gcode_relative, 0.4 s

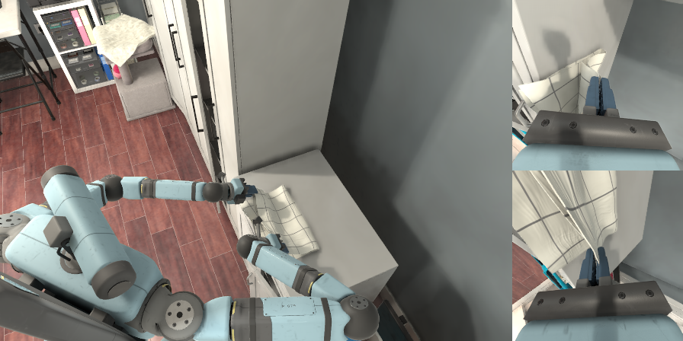R 437 -406 949, 52 -50 -69, 49 -49 72, 3. L 624 -210 947, 64 -62 -46, 33 -32 89, 3. Camera -128 -565 2162, 55 25 -79, 40 -92 -1

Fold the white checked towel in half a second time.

T1 G91 G1 X-17.0 Y13.8 Z-23.4 A-1.0 B-0.3 C0.0 S0.0
T2 G91 G1 X-19.2 Y16.3 Z-24.5 A-1.0 B-1.7 C0.0 S0.3
